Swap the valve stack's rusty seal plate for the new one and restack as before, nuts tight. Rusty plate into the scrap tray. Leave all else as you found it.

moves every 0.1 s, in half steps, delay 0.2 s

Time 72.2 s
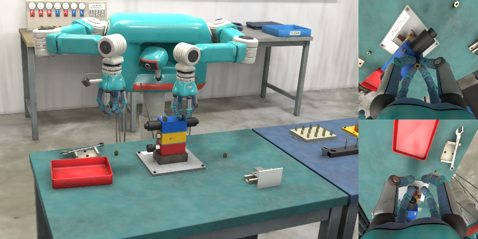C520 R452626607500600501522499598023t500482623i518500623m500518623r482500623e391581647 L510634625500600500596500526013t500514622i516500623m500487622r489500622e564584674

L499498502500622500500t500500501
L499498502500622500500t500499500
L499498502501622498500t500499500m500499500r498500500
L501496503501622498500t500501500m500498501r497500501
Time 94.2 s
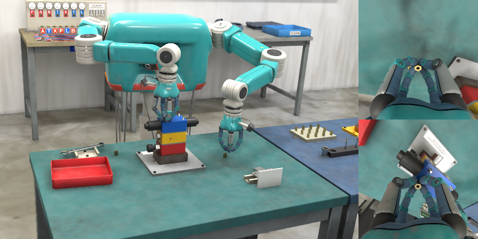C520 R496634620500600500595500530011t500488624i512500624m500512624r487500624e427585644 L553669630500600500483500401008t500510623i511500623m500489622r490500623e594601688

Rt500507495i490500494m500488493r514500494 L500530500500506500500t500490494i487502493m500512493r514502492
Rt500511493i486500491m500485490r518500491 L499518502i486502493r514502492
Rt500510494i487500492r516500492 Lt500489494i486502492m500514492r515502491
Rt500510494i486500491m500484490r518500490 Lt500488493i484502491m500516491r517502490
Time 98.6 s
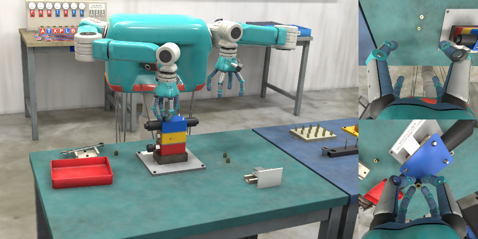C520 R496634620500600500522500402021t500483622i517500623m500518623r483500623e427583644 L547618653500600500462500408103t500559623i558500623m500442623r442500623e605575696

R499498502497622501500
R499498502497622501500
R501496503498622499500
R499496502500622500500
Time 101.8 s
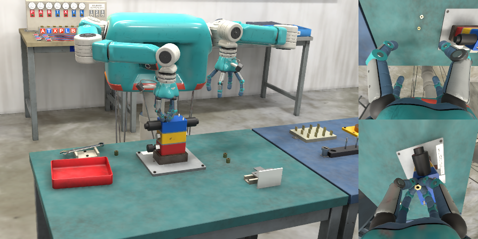C520 R496634620500600500541500591008t500490623i509500622m500512623r488500623e427584644 L547618654500600500462500408103t500559623i558500623m500442623r442500623e605574696

R501496503502378501500i482500488r522500486
R502496505502378501500t500516491i483500489m500478486r522500487
R502496505501376498500
R500496504501376498500
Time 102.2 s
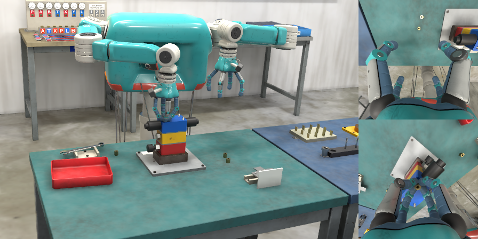C520 R496634620500600500455500589008t500490623i509500622m500511623r488500623e427583644 L547618653500600500462500408103t500559623i558500623m500442623r442500623e605574696

R499496506502378501500t500515491m500478487r521500488
R499496506502378501500
R499496506500378500500
R497496505500378500500
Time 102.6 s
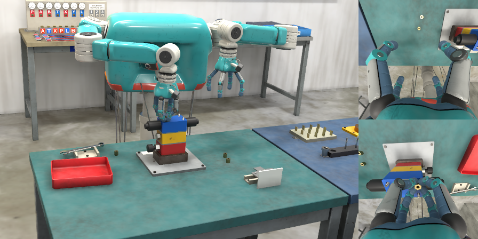C520 R496634620500600500402500520008t500490623i510500623m500512623r489500623e427583644 L548618653500600500462500408103t500559623i558500623m500442623r442500623e605574696

R497496505502378501500
R497496505502378501500i483500490m500479487r520500488
R497496505500376500500
R496496503500376500500
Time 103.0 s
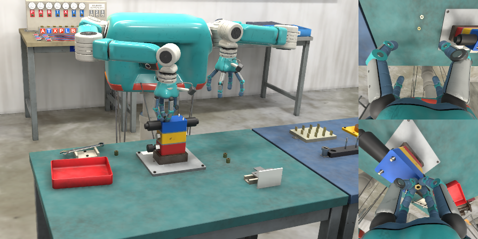C520 R496634620500600500423500436008t500490623i510500623m500512624r489500623e427582644 L548618653500600500462500408103t500559623i558500623m500442623r442500623e605574696

R496496503502378501500
R496496503502378501500
R496496503500378500500
R496496503500378500500e496506500
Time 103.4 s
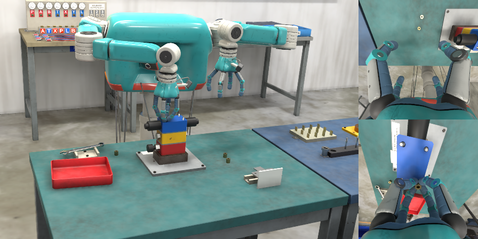C520 R496634620500600500503500400008t500490623i510500623m500512624r489500623e427582644 L548618653500600500462500408103t500559623i558500623m500442623r442500623e605574696

R497496501500378500500
R497496501502378501500
R497496501500406500500t500508496i492500496m500488494r511500495
R499494502500452500500t500501500i499500500m500499500r501500500
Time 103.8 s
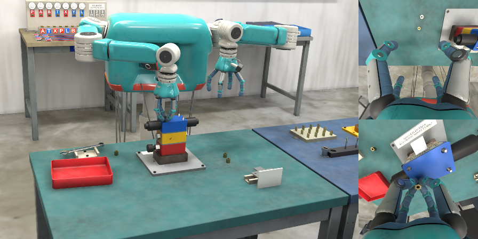C520 R496634621500600500580500440008t500490623i510500623m500512624r489500623e427583644 L547618654500600500462500408103t500559623i558500623m500442623r442500623e605574696

R499494502500514500500t500499500i502500500m500501500r499500500
R499496502500574500500t500497500i503500500m500502500r498500500
R499496502498608499500t500496499i504500499m500503499r497500499
R499496502498620499500t500494499i505500499m500505499r495500499
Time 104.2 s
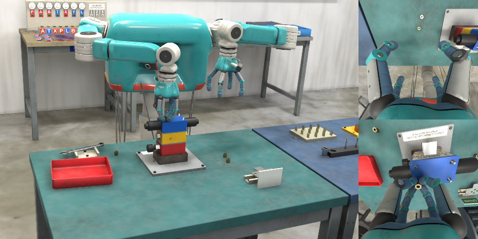C520 R496634620500600500577500437012t500488624i512500624m500514624r486500624e427582644 L547618653500600500462500408103t500559623i558500623m500442623r442500623e605574696

R499498502500622500500i505500499
R499498502500622500500t500497500i503500500m500503500r497500500
R501498503499622502500m500501500
R501498503499622502500
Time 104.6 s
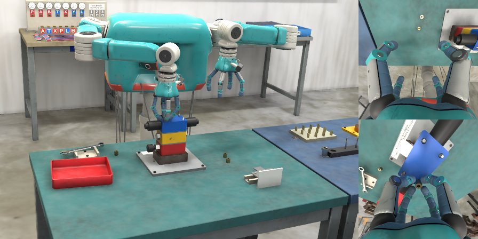C520 R496634620500600500500500400022t500482623i517500622m500518623r482500623e426582644 L547618653500600500462500408103t500559623i558500623m500442623r442500623e605574696

R499498502498622499500
R499498502498622499500
R499498502498622499500
R501498503500622500500e497508501
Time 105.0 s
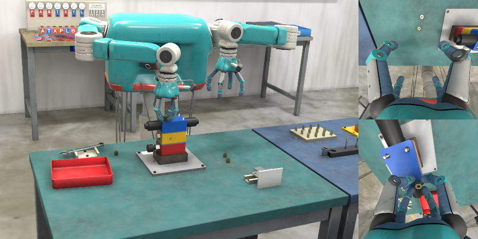C520 R496634620500600500422500438022t500482623i518500623m500518623r482500623e427582644 L547618654500600500462500408103t500559623i558500623m500442623r442500623e605574696

R499496502500622500500
R499498502500622500500
R499496502497622501500
R499498502497622501500
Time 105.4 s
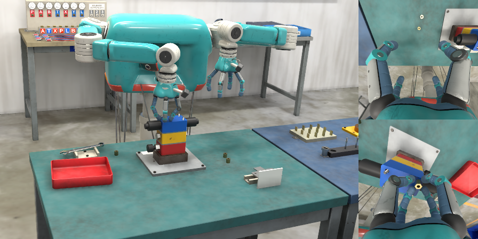C520 R496634620500600501402500522022t500482623i518500623m500518623r482500623e427583644 L547618653500600500462500408103t500559623i558500623m500442623r442500623e605575696

R499498502498622499500
R499498502500622500500
R499498502500622500500
R501496503499624502500
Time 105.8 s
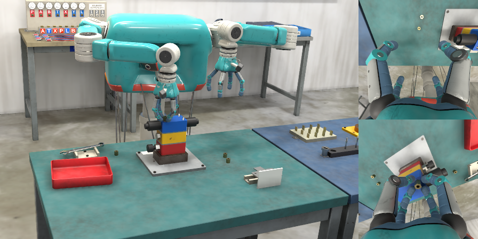C520 R496634620500600500456500590022t500482623i518500623m500518623r482500623e426583644 L547618653500600500462500408103t500559623i558500623m500442623r442500623e605575696

R501496503497624501500e502508501
R499498502498622499500
R499500502498622499500
R499498502500622500500
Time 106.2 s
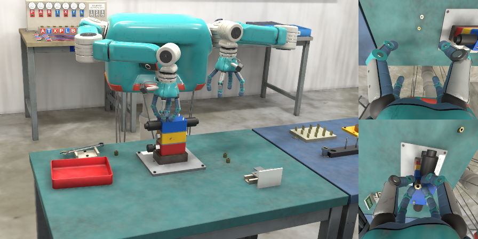C520 R496634620500600500544500590022t500482623i517500623m500518623r482500623e427584644 L548618654500600500462500408103t500559623i558500623m500442623r442500623e605574696

R501496503500622500500t500505500i496500500m500495500r505500500
R499496502500622500500
R499498502500594500500t500505500i496500500m500494500r506500500
R499498502500548500500t500505500i496500500m500494500r506500500
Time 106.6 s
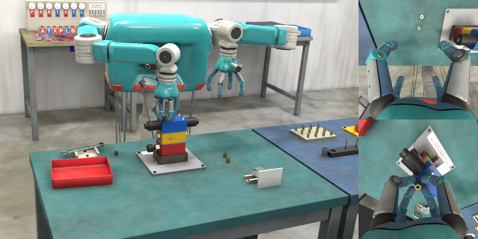C520 R496634620500600500598500522016t500485623i515500623m500515624r485500624e427584644 L547618654500600500462500408103t500559623i558500623m500442623r442500623e605574696

Rt500505500i496500500m500494499r506500499
Rt500502500i496500500m500499499r501500499
Ri499500500m500497499r503500499
R499498502500472500500t500507496i492500496m500489495r511500495
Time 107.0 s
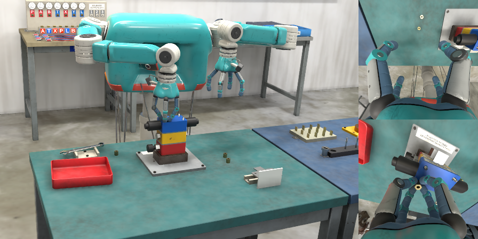C520 R496634620500600500600500501010t500489624i512500623m500512624r487500624e427584644 L547618654500600500462500408103t500559623i558500623m500442623r442500623e605574696

R499498502500426500500t500511493i486500491m500482490r518500490
R501496503500392500500t500511494i486500492m500483491r517500491
R501496503500380500500t500510495
R500496504500378500500i488500493
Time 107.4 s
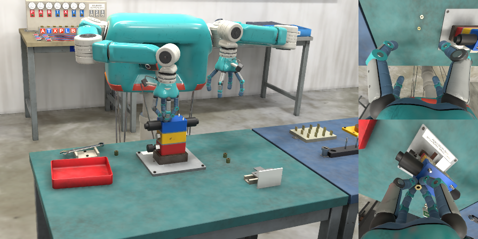C520 R496634620500600500589500545008t500490623i511500623m500511624r489500624e427584644 L547618653500600500462500408103t500559623i558500623m500442623r442500623e605574696

R500496504500376500500
R500496504500376500500t500511494i487500493m500484491r517500491
R498496504502378501500t500512493i485500491m500482489r519500489
R498496504502378501500t500513492i483500490m500480488r520500488
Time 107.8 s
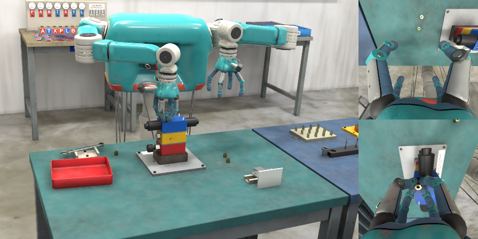C520 R496634620500600500520500598008t500489623i511500622m500511623r489500624e427583644 L547618653500600500462500408103t500559623i558500623m500442623r442500623e605574696

R500496504502378501500t500514492i482500489m500480487r521500487
R498496504501378498500
R498496504501378498500
R498496504500378500500
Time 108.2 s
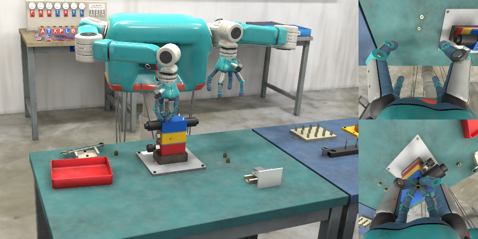C520 R496634620500600500436500577007t500490623i511500622m500511623r489500624e427583644 L547618653500600500462500408103t500559623i558500623m500442623r442500623e605574696

R498496504500378500500
R498496504500378500500
R498496504500378500500
R498496504502378501500
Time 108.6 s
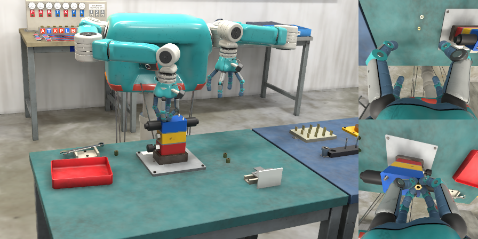C520 R496634620500600500400500498007t500490623i511500622m500511623r489500623e426583644 L548618653500600500462500408103t500559623i558500623m500442623r442500623e605574696

R498496504502378501500
R498496504500378500500
R498494504500378500500
R498494504500378500500
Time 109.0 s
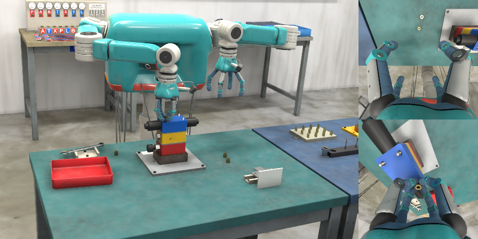C520 R496634620500600500439500421007t500490623i511500622m500511623r489500623e427582644 L548618653500600500462500408103t500559623i558500623m500442623r442500623e605574696

R498496504502378501500
R499496502502378501500
R499494502500378500500
R499494502500378500500
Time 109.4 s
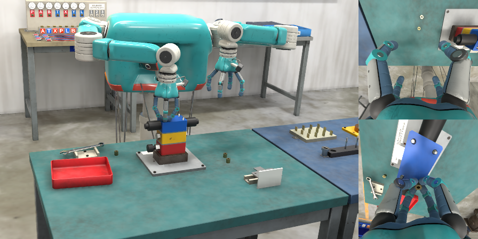C520 R496634620500600500524500403007t500490623i511500622m500511623r489500623e427582644 L547618653500600500462500408103t500559623i558500623m500442623r442500623e605574696

R499496502500376500500t500511494i485500491m500482490r518500490
R499494502500404500500t500506497i492500496m500491495r509500495
R499494502500452500500t500501500i499500500m500499500r501500500
R499494502500514500500t500499500i501500500m500501500r499500500
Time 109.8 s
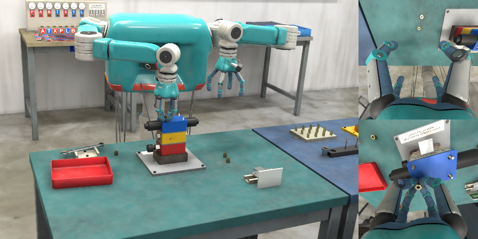C520 R496634620500600500588500452008t500490623i511500623m500511624r489500624e427582644 L547618653500600500462500408103t500559623i558500623m500442623r442500623e605574696

R499494502500574500500t500497500i502500500m500502500r498500500
R499496502500610500500t500496499i504500499m500503499r497500499e497508501
R499498502500620500500t500495499i506500500m500505499r494500499
R499498502500622500500i505500500r495500499
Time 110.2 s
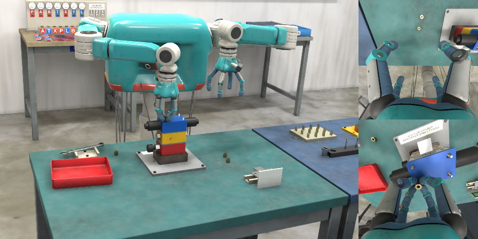C520 R496634620500600500562500421014t500487623i513500623m500514624r487500624e427582644 L548618654500600500462500408103t500559623i558500623m500442623r442500623e605574696

R499498502498622499500i502500501m500503500
R501498503497622501500i501500500r499500500
R499498502499622502500
R499496502500622500500
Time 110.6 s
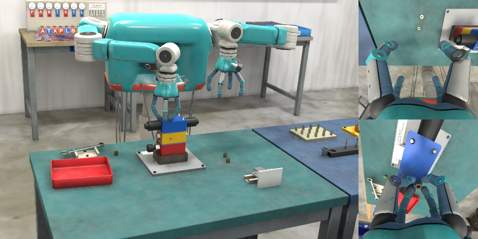C520 R496634620500600500477500403022t500483623i518500623m500518623r482500623e427583644 L547618654500600500462500408103t500559623i558500623m500442623r442500623e605574696

R499498502498622499500
R499498502498622499500t500504500i496500500m500495500r505500500
R499498502498622499500
R501498503500596500500t500504500m500494500r505500500
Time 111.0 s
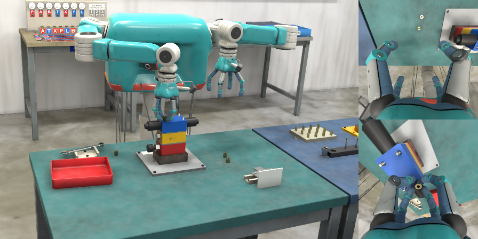C520 R496634620500600500410500457021t500483623i517500623m500517623r483500623e427583644 L547618654500600500462500408103t500559623i558500623m500442623r442500623e605574696

R499498502500548500500t500504500i496500500m500494499r505500500
Rt500504500i496500500m500494500r505500500
R499496502t500499500i496500500m500498500r505500500
Rt500501499i499500499m500497499r502500499
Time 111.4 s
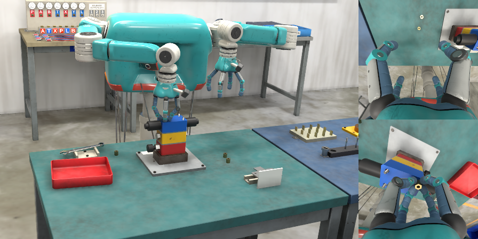C520 R496634620500600500400500499011t500487623i513500623m500512624r488500624e426583644 L547618654500600500462500408103t500559623i558500623m500442623r442500623e605574696

R499498502500472500500t500507496i491500495m500490494r509500494
R499498502500426500500t500513494i484500491m500483490r516500490
R499496502500392500500t500511495i487500493m500485491r514500492
R501494503500380500500r513500493
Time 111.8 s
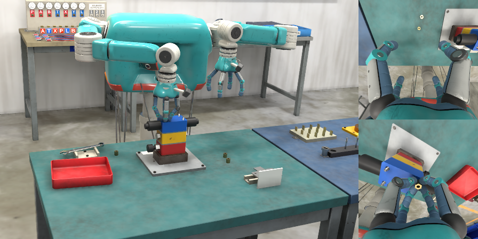C520 R496634620500600500403500475009t500488623i512500623m500511623r490500623e426583644 L547618653500600500462500408103t500559623i558500623m500442623r442500623e605574696

R501494503500378500500i487500493
R501494503500378500500
R501494503500376500500m500485491r514500492
R501494503502376501500t500510494i486500492m500484490
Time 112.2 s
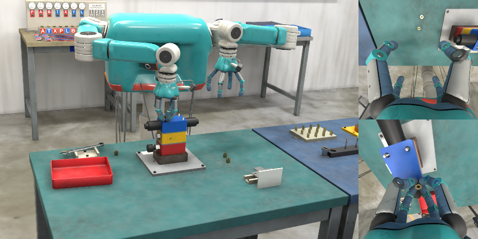C520 R496634620500600500458500409009t500488623i512500623m500511623r490500623e427582644 L547618653500600500462500408103t500559623i558500623m500442623r442500623e605574696

R500494504502378501500t500511494i485500492m500483490r515500491
R500494504500378500500t500512493i484500491m500482489r516500490
R500494504501378498500t500512493i483500490m500481488r518500489
R500494504502378501500t500513492i483500489m500480487
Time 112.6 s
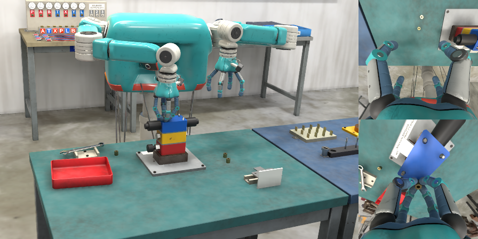C520 R496634620500600500545500411008t500489623i511500622m500511623r490500623e427582644 L548618653500600500462500408103t500559623i558500623m500442623r442500623e605574696

R500494504502404501500t500507497i491500495m500489494r510500495
R498492504500452500500t500499500i500500501m500500501r500500501
R498492504500514500500t500498500i502500500m500502500r499500500
R498494504500574500500t500497500i503500500m500503500r497500500
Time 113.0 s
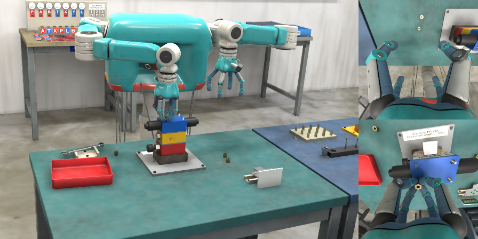C520 R496634620500600500590500457010t500488623i512500623m500511624r489500623e427582644 L548618653500600500462500408103t500559623i558500623m500442623r442500623e605574696

R498496504500608500500t500496500i503500499m500503499r497500499
R499498502498620499500i504500500m500503499r497500499e498508499
R499498502497622501500i502500500
R499498502500622500500i502500500m500503500r497500500
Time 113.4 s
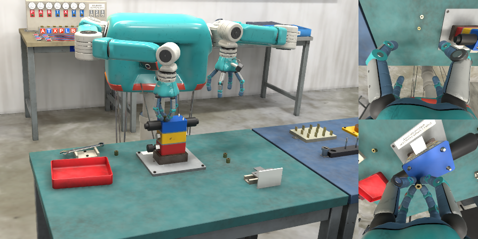C520 R496633620500600500543500410017t500484623i515500622m500515623r486500623e426582644 L547618654500600500462500408103t500559623i558500623m500442623r442500623e605575696

R499496502500622500500t500499500i501500500
R499498502500622500500
R499498502497622501500r499500500
R501496503497622501500
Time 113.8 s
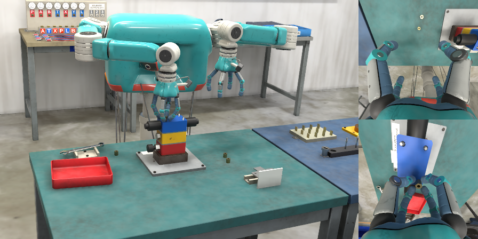C520 R496634620500600501457501410021t500483623i517500623m500517623r483500623e427582644 L547618654500600500462500408103t500559623i558500623m500442623r442500623e605575696

R501496503498622499500
R499498502498622499500
R499498502500622500500
R499498502500622500500
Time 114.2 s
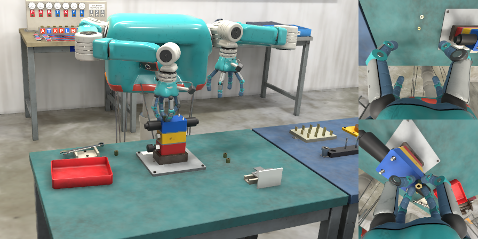C520 R496634620500600500403500478021t500483623i517500623m500518623r483500623e427582644 L547618654500600500462500408103t500559623i558500623m500442623r442500623e605575696

R499496502498622499500
R499496502498622499500e503508499
R499496502500622500500
R499498502500622500500
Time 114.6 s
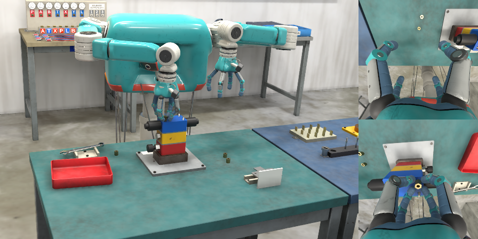C520 R496633620500600500422500562021t500483623i517500623m500518623r483500623e426583644 L548618654500600500462500408103t500559623i558500623m500442623r442500623e605574696

R501500503499622502500
R501498503499622502500
R499496502498622499500
R499496502498622499500
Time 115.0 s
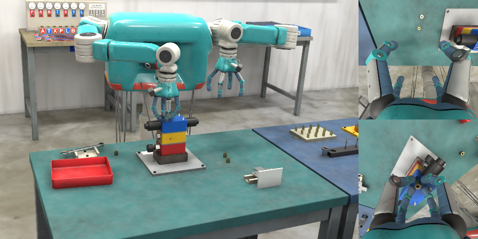C520 R496634620500600500500500600021t500483623i517500623m500518623r483500623e427583644 L547618653500600500462500408103t500559623i558500623m500442623r442500623e605574696

R499498502500622500500
R501498503500622500500
R501498503499622502500t500505500i496500501m500494500r505500500
R499498502499622502500
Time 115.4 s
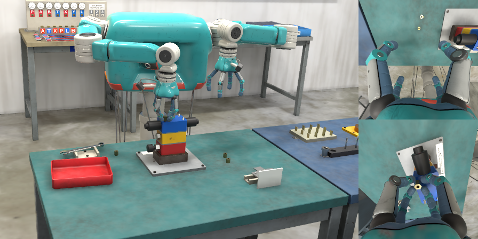C520 R496634620500600500578500563021t500483623i517500623m500518623r483500623e427584644 L547618653500600500462500408103t500559623i558500623m500442623r442500623e605574696

R499496502498596499500t500505500i496500500r505500500
R499496502498548499500t500505500i494500500m500494500r505500500
Rt500503500i494500500m500494500r506500500
Rt500500499i494500500m500499500r500500499
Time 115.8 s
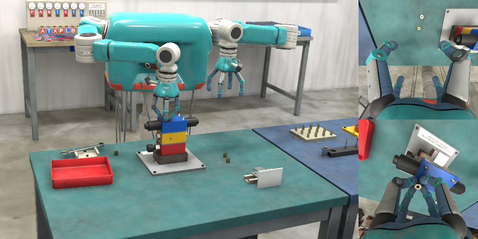C520 R496634620500600500600500502012t500488623i513500623m500513624r487500624e427584644 L547618653500600500462500408103t500559623i558500623m500442623r442500623e605574696

R499498502500500500500t500504498i495500497m500493496r506500497
Rt500510495i488500492m500486491r513500492
R499498502500474500500t500513493i483500488m500481488r519500489
R499496502500428500500t500510495i486500492m500484491r515500492
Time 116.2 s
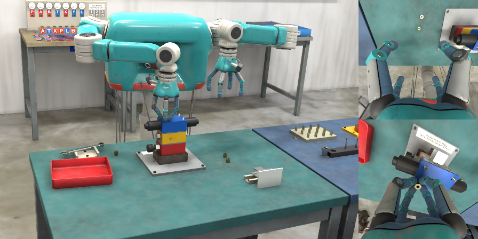C520 R496634620500600500600500501009t500489623i511500624m500511624r488500623e427584644 L547618654500600500462500408103t500559623i558500623m500442623r442500623e605574696

R499496502500394500500
R499496502502384501500t500510495i486500492r515500492
R499494502502382501500m500484491
R499494502500380500500t500511494i485500491r516500491
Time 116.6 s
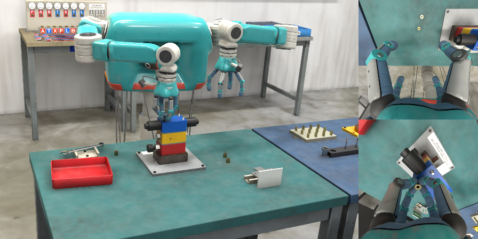C520 R496634620500600500578500563008t500489623i510500623m500511623r488500623e427583644 L547618654500600500462500408103t500559623i558500623m500442623r442500623e605574696

R499494502501380498500m500483490
R501492503500382500500
R500492504500382500500t500512493i484500490m500482489r518500490
R500492504500380500500t500513492i482500488m500480487r519500488
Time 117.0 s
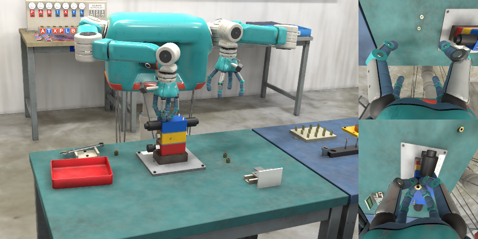C520 R496634620500600500502500600008t500489623i510500623m500511623r488500623e427583644 L547618653500600500462500408103t500559623i558500623m500442623r442500623e605574696

R500490504501380498500t500514492i481500488
R500490504500382500500
R500490504500382500500
R500490504502382501500
